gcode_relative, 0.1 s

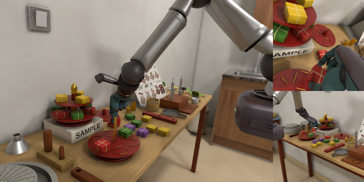R 577 173 99, 9 10 -99, 75 -67 0, 23, tips 15 21 124, 15 72 125, 6 45 63, -10 43 56, -22 42 51. Base. Camera 136 725 395, 50 -83 -25, -84 -53 7

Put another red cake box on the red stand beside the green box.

G91 G1 X0.9 Y1.6 Z-4.7 A0.2 B-0.2 C1.9 S7.5
